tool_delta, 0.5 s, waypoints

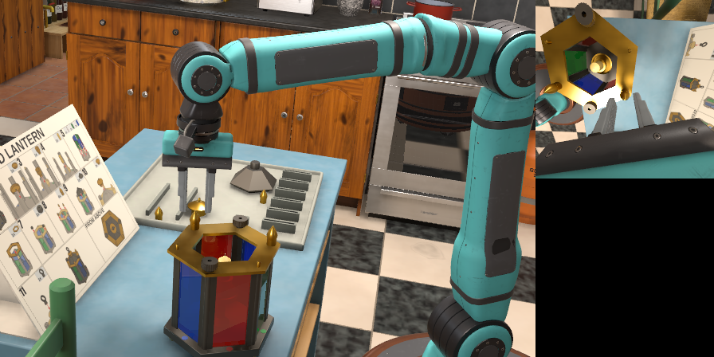R -77 512 1060, 1 100 -1, -100 1 -6, 30. Camera 731, 3 39 92, 100 -8 0

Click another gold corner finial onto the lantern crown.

R409469479500499489500
